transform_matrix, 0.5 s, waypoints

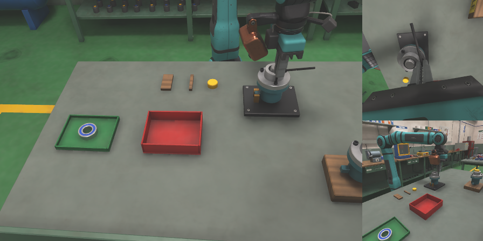R 510 156 143, 0 -1 -100, 97 23 0, 4. Camera 1178 55 662, -67 -16 -73, -16 98 -7
matrix: -0.228 0.974 0.002 0.510 0.974 0.228 -0.013 0.156 -0.013 -0.001 -1.000 0.143; gripper: 0.004

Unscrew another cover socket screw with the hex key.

matrix: 0.500 0.866 -0.008 0.512 0.866 -0.500 -0.012 0.155 -0.015 -0.001 -1.000 0.138; gripper: 0.000
